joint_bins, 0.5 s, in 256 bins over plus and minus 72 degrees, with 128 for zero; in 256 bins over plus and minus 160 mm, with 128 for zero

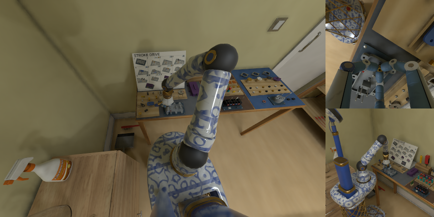R joints 36 40 41 122 -48 35 48, 447 -10 20, 2 -1 -100, 99 -14 2, 8, tips 0 -12 132, 11 5 132, -10 6 133. Torso joints 528. Base. Head -14 57. Camera 8 134 729, 52 -13 -84, -25 -97 0

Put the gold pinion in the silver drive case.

127 129 126 128 127 127 129 0 128 128 128 128 128 128 128 128 128 128 128 128 128 128 128
